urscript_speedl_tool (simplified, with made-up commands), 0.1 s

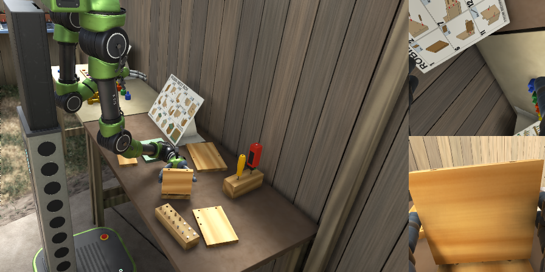R -24 836 1126, 8 -1 -100, -100 0 -8, 126, tips 0 -72 147, 12 71 148, -12 71 148. L -332 679 1792, 51 64 57, -82 56 11, 126, tips 0 75 145, 12 -74 147, -12 -74 147. Base. Camera 1781, 5 48 88, 99 -11 0

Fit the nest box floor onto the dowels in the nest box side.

right: speedl(in_tool([0.005, -0.005, -0.107, 0.00, 0.00, 0.00]), a=5)
right: rq_move(3)
right: set_thumb([0.000, 0.000, 0.000])
right: set_index([0.000, 0.000, 0.000])
right: set_middle([0.000, 0.000, 0.000])
left: speedl(in_tool([0.002, -0.003, -0.001, 0.00, 0.00, 0.00]), a=5)
left: rq_move(0)
left: set_thumb([0.000, 0.000, 0.000])
left: set_index([0.000, 0.000, 0.000])
left: set_middle([0.000, 0.000, 0.000])
set_base([0.000, 0.000, 0.00])
